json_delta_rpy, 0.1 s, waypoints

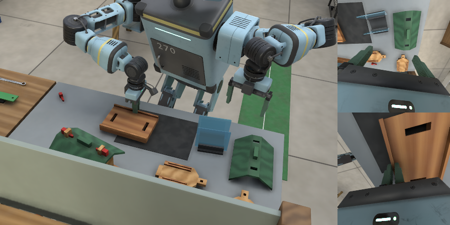R 393 -18 47, 0 0 -100, 98 21 0, 8. L 390 422 278, 0 0 -100, 0 100 0, 110. Base. Camera 1330 632 1022, -67 -35 -65, -51 86 6

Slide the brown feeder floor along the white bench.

{"right": {"position": {"x": -24.9, "y": 64.7, "z": 1.9}, "rotation": {"roll": 0.2, "pitch": -0.2, "yaw": 0.9}, "grip": 0.00}, "left": {"position": {"x": -1.0, "y": 0.1, "z": 1.0}, "rotation": {"roll": 0.0, "pitch": -0.1, "yaw": 0.0}}, "base": {"forward": 0.1, "left": -0.3, "turn_left": 0.0}}
